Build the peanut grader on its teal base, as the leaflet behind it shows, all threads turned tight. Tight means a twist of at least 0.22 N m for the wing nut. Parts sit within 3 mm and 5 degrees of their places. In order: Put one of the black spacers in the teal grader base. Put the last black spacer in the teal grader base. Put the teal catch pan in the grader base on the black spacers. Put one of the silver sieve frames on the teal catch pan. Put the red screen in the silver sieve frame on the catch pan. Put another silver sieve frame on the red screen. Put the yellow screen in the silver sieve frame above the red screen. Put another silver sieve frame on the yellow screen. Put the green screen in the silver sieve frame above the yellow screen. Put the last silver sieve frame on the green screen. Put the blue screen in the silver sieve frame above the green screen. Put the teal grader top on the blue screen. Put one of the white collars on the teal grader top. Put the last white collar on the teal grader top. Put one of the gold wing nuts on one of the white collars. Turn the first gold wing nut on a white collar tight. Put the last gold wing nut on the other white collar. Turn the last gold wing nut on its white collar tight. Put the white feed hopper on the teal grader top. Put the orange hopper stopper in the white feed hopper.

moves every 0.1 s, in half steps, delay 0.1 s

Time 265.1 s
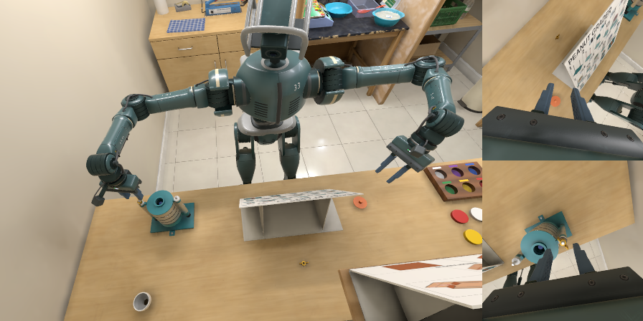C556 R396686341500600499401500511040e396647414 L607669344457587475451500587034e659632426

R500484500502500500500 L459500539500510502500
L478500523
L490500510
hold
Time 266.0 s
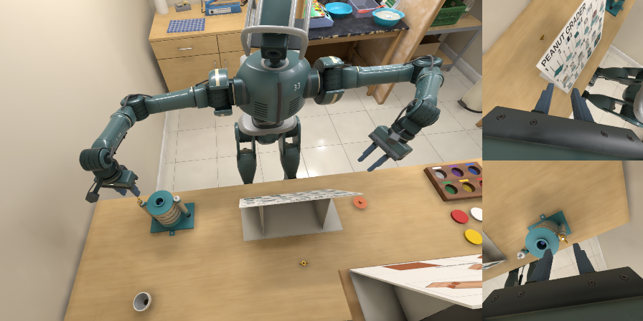C556 R396681341500600500401500511040e396646412 L598669353455586478457500590034e660634429

B495492527
B494489535
B493486544
B492484552
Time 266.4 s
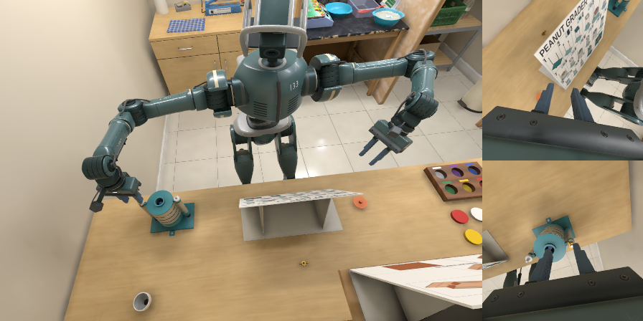C556 R401681332500600500400500503040e396646404 L601669361456586475450500587034e658634441

B491482558
B490480563
B489478569
B489476574
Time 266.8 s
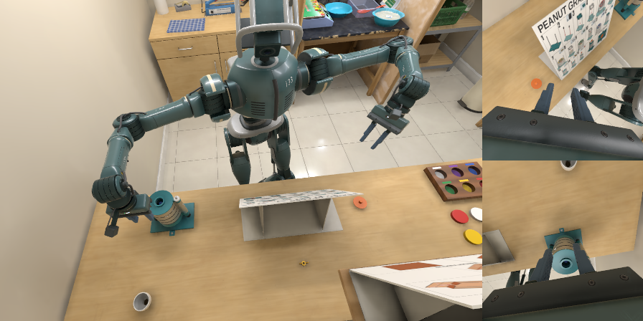C556 R415681315500600500401500485040e397646384 L607669378461586468436500576034e649634467

B489476577
B488475579
B488475581
B488475579
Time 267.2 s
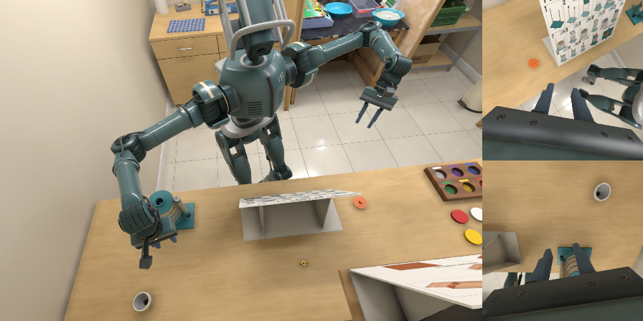C556 R438681296500600500407500463040e405646359 L610669402470586459419500559034e630634498

B488476577
B488476576
B489477572
B490478568
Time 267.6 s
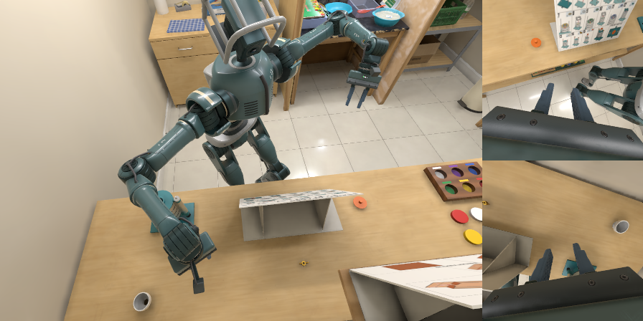C556 R466681283500600500419500441040e418646336 L607669428481586453407500538034e603634525

B491480563
B492483557
B492485550
B493487541
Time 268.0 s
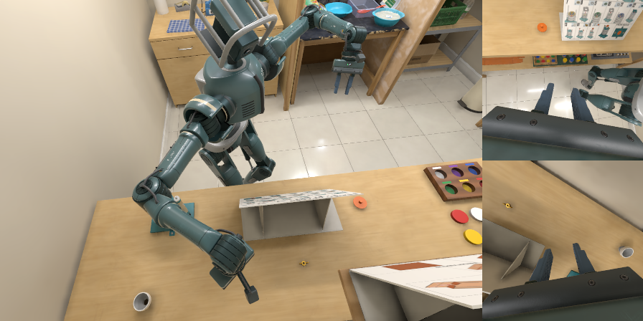C556 R491681277500600500432500426040e434646319 L601669447490586451402500519034e577634542

B494489533
B496492526
B497495517
B499498507
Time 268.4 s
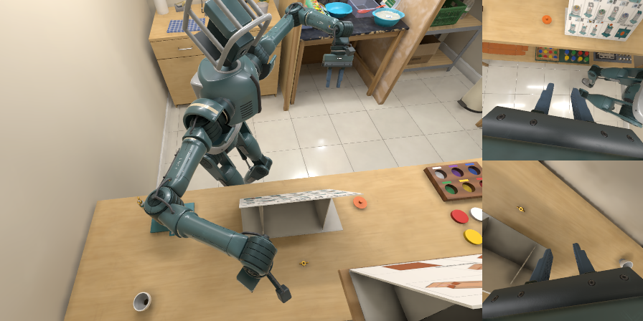C556 R504681276500600500441500420040e443646312 L595669457496586450400500508034e561634549

hold
hold
hold
hold
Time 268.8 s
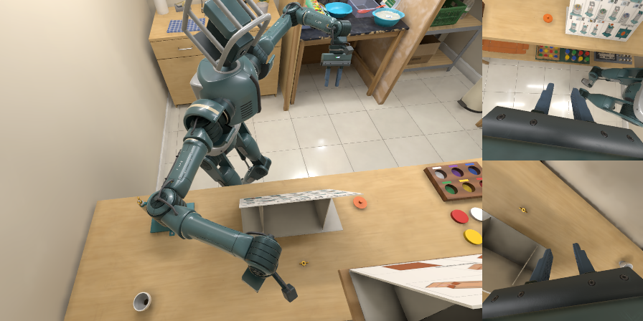C556 R506681276500600500442500419040e444646311 L595669458496586450400500507034e560634549

R500516506499496499500
R501536510497490497500
R506564516496478493500
R514590525495466488500
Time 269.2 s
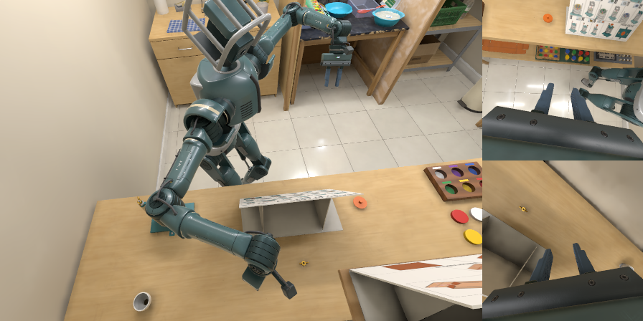C556 R506685277501600499445500417040e442647312 L595669458496586450400500507034e560634549

R525604528494454484500
R538608531493446480500
R553604530496442477500
R568598528497438476500
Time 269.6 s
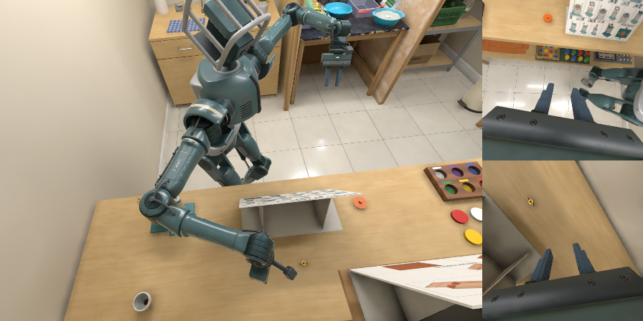C556 R512706283513599497474500403040e436650314 L595669458496586450400500507034e560634549

R582584523500438476500
R595574520503440476500
R601566517503446479500e592508477
R600558516505452482500e603512484
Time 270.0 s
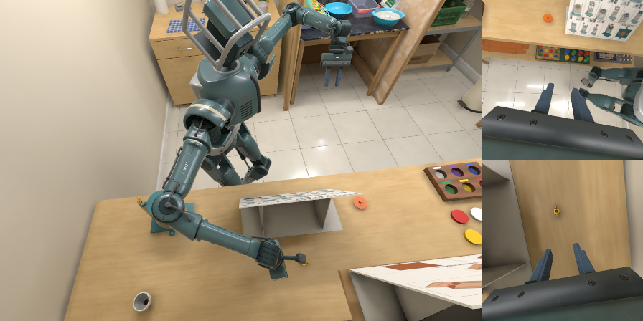C556 R529725289530595507520501402040e446652311 L595669458496586450400500507034e560634549

R586544512504464486500
R563536511502478490500
R546524507503488495500
R534518502501494499500
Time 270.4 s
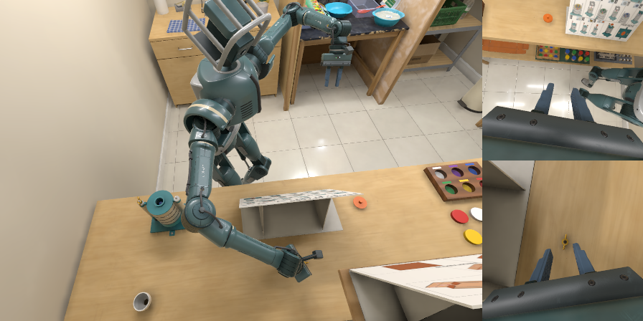C556 R547736292537591519546500411040e465655308 L595669458496586450400500507034e560634549

R518510503
R506502500499500499500
hold
R500500500
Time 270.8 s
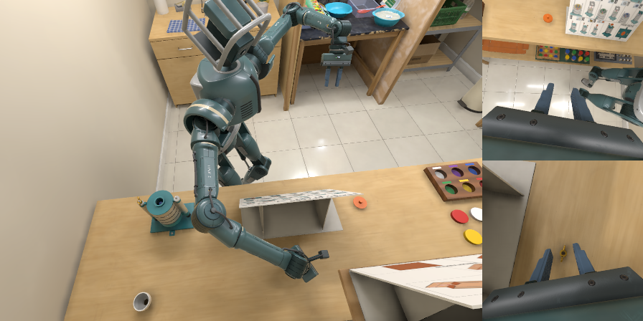C556 R552738292537591521549500413040e470657309 L595669458496586450400500507034e560634549

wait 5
R499500499
hold
hold
hold
R496514501
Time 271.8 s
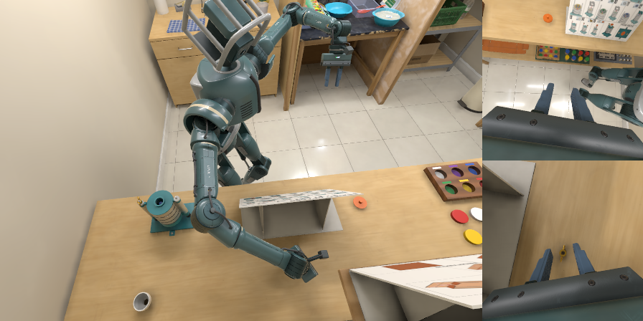C556 R552739292537591520549500413040e470657309 L595669458496586450400500507034e560634549

R493530501
R496532501
R499524501
R500512500
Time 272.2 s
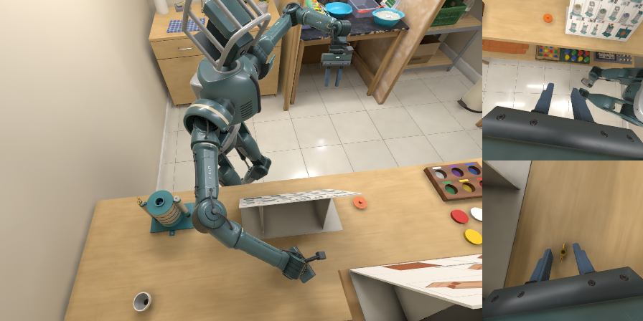C556 R551743292537591520549500413040e471659309 L595669458496586450400500507034e560634549

R500504500
hold
R500500500500500500460
hold
hold
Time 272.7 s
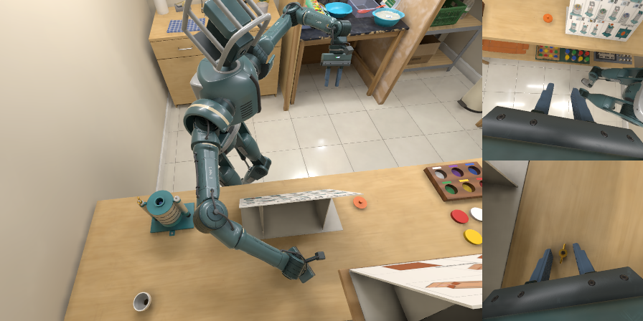C556 R551745292537591520549500413040e471660309 L595669458496586450400500507034e560634549

hold
hold
hold
hold
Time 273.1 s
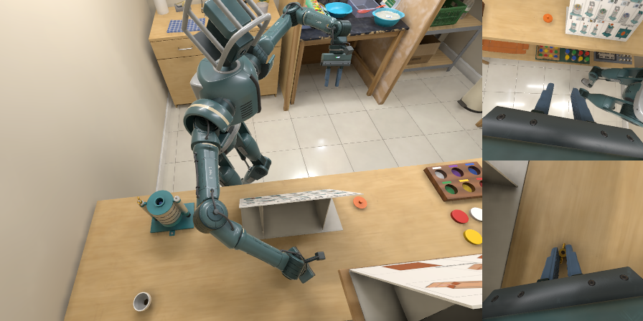C556 R551745292537591520549500413014e471660309 L595669458496586450400500507034e560634549

hold
R486492499
R468480497
R448462495
R434446497501498501500
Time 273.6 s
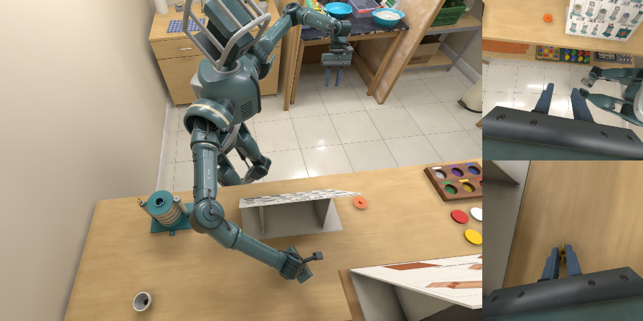C556 R547743292537591520548500413014e467659309 L595669458496586450400500507034e560634549

R444424509501492501500
R465404523500486500500
R491394535501480501500
R510390542503476500500
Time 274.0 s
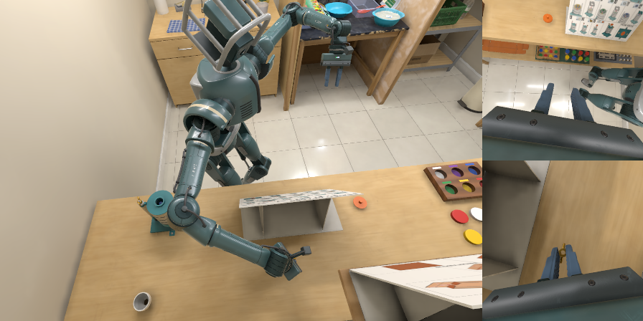C556 R536727294536591522553499415014e452653309 L595669458496586450400500507034e560634549

R524392545501474501500
R531392547500474500500
R538396549500474500500e534476496
R542402548503476500500e544472496
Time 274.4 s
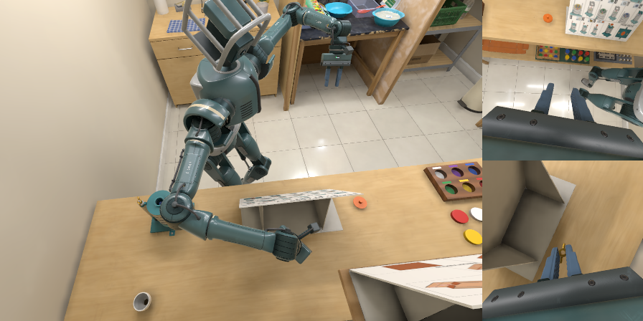C556 R540703303531591528568499427014e452649309 L595669458496586450400500507034e560634549

R539418541503482500500e543476497
R532436533500488500500e538482498
R523456523500494500500e524484500
R515474514500496500500
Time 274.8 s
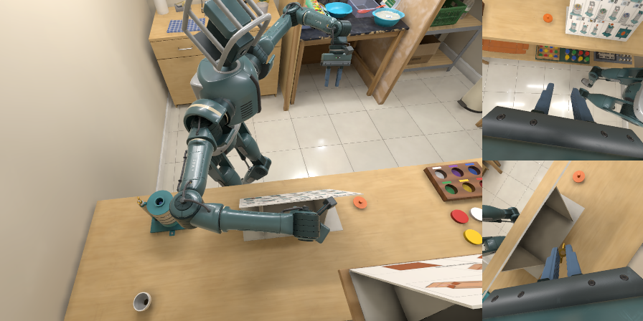C556 R548685313526591533578500438014e461644309 L595669458496586450400500507034e560634549

R507488505
hold
hold
hold
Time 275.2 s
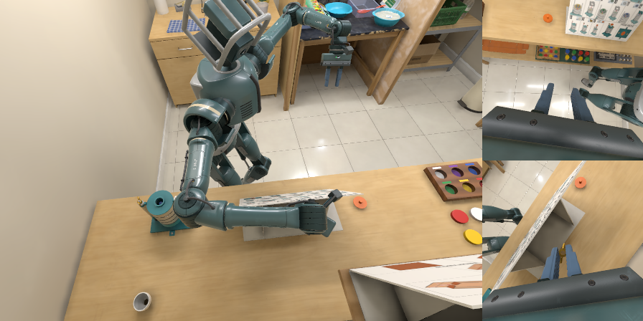C556 R549681314526591533579500439014e463642309 L595669458496586450400500507034e560634549

B500500498
B500500491
B499499482
R500500500 B499498473
B498497464
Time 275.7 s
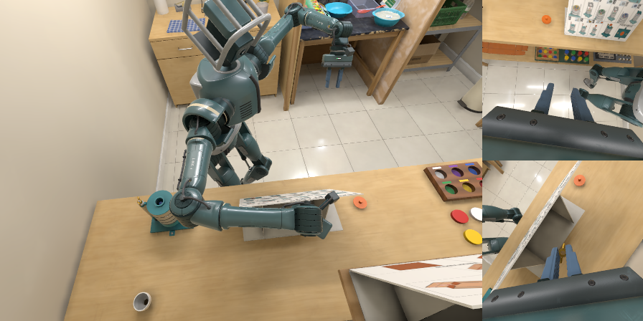C556 R546681312526591532578500437014e459642309 L595669455495586450400500510034e562634547

B498497455
B497496448
B497496442
B497496436
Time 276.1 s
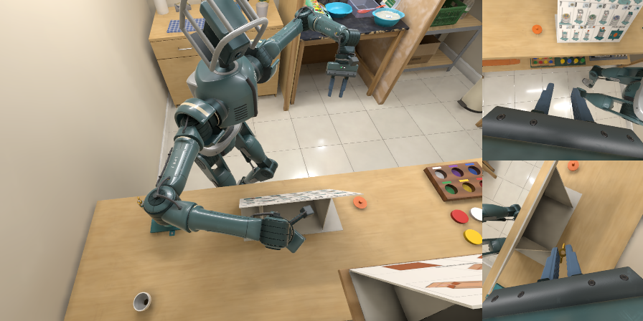C556 R526681303531591529569500427014e440642312 L594669438488586451403500523034e574634534

B496495430
B496495426
B496495423
B496495421
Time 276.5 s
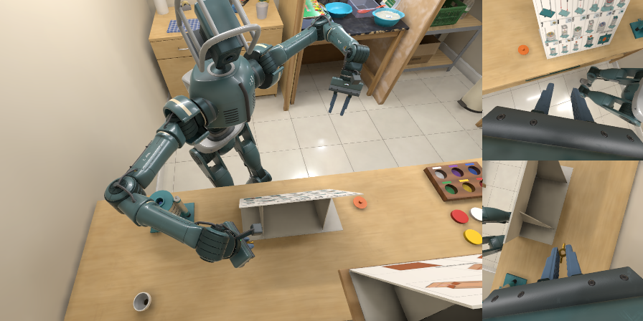C556 R493681295536591522552500414014e411642321 L588669412478586455410500543034e588634510

B496494422
B496494421
B496495421
B496495425
